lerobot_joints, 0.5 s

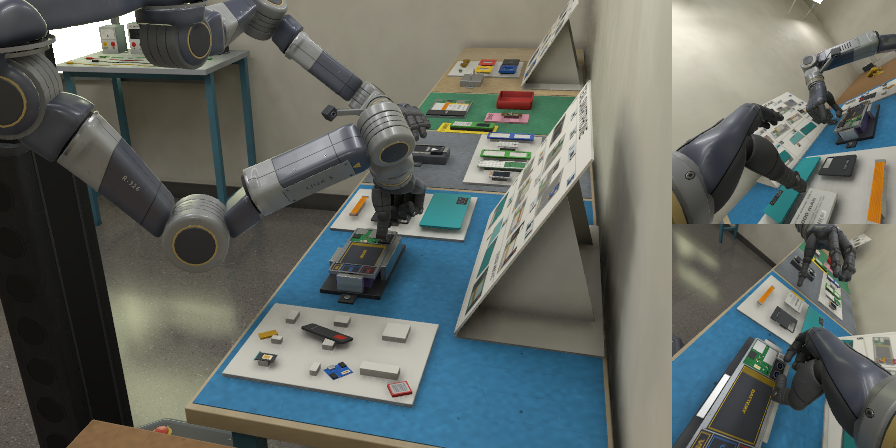R joints -23 48 0 63 36 -96 -58, 499 94 48, -6 1 -100, -1 100 1, 12, tips 17 27 107, 18 63 108, 7 43 75, -10 40 66, -21 39 60. L joints 79 89 -128 79 -155 -64 -131, 476 303 117, 43 -64 -64, -36 53 -77, 96, tips 15 12 123, 21 -106 124, 4 -106 125, -13 -107 122, -28 -104 102. Torso joints 542. Base. Camera 749 -922 528, -29 87 -40, 95 30 -4
{"right_j1.pos": -22.8, "right_j2.pos": 48.2, "right_j3.pos": 0.0, "right_j4.pos": 63.3, "right_j5.pos": 35.9, "right_j6.pos": -96.4, "right_j7.pos": -57.6, "right_grip.pos": 12, "right_thumb_x.pos": 17.1, "right_thumb_y.pos": 26.6, "right_thumb_z.pos": 106.5, "right_index_x.pos": 17.6, "right_index_y.pos": 63.4, "right_index_z.pos": 108.1, "right_middle_x.pos": 6.5, "right_middle_y.pos": 43.1, "right_middle_z.pos": 74.6, "right_ring_x.pos": -9.9, "right_ring_y.pos": 40.2, "right_ring_z.pos": 66.3, "right_little_x.pos": -21.4, "right_little_y.pos": 38.9, "right_little_z.pos": 59.8, "left_j1.pos": 79.4, "left_j2.pos": 89.3, "left_j3.pos": -128.2, "left_j4.pos": 78.5, "left_j5.pos": -154.5, "left_j6.pos": -64.2, "left_j7.pos": -130.6, "left_grip.pos": 100, "left_thumb_x.pos": 15.0, "left_thumb_y.pos": 12.0, "left_thumb_z.pos": 123.1, "left_index_x.pos": 21.1, "left_index_y.pos": -105.7, "left_index_z.pos": 124.2, "left_middle_x.pos": 4.0, "left_middle_y.pos": -106.2, "left_middle_z.pos": 125.3, "left_ring_x.pos": -12.5, "left_ring_y.pos": -106.9, "left_ring_z.pos": 121.6, "left_little_x.pos": -28.1, "left_little_y.pos": -104.4, "left_little_z.pos": 102.2, "t1.pos": 542.2, "forward.pos": 0.0, "left.pos": 0.0, "turn_left.pos": 0.0}

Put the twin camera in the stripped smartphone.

{"right_j1.pos": -22.9, "right_j2.pos": 46.4, "right_j3.pos": -0.8, "right_j4.pos": 65.4, "right_j5.pos": 34.5, "right_j6.pos": -94.4, "right_j7.pos": -58.1, "right_grip.pos": 7, "right_thumb_x.pos": 17.0, "right_thumb_y.pos": 30.2, "right_thumb_z.pos": 106.5, "right_index_x.pos": 17.4, "right_index_y.pos": 63.2, "right_index_z.pos": 107.7, "right_middle_x.pos": 6.5, "right_middle_y.pos": 44.1, "right_middle_z.pos": 74.4, "right_ring_x.pos": -9.8, "right_ring_y.pos": 40.3, "right_ring_z.pos": 66.2, "right_little_x.pos": -21.3, "right_little_y.pos": 39.0, "right_little_z.pos": 59.7, "left_j1.pos": 79.4, "left_j2.pos": 89.3, "left_j3.pos": -128.2, "left_j4.pos": 78.5, "left_j5.pos": -154.5, "left_j6.pos": -64.2, "left_j7.pos": -130.6, "left_grip.pos": 100, "left_thumb_x.pos": 15.0, "left_thumb_y.pos": 12.0, "left_thumb_z.pos": 123.1, "left_index_x.pos": 21.1, "left_index_y.pos": -105.7, "left_index_z.pos": 124.2, "left_middle_x.pos": 4.0, "left_middle_y.pos": -106.2, "left_middle_z.pos": 125.3, "left_ring_x.pos": -12.6, "left_ring_y.pos": -106.9, "left_ring_z.pos": 121.6, "left_little_x.pos": -28.2, "left_little_y.pos": -104.4, "left_little_z.pos": 102.2, "t1.pos": 542.2, "forward.pos": 0.0, "left.pos": 0.0, "turn_left.pos": 0.0}
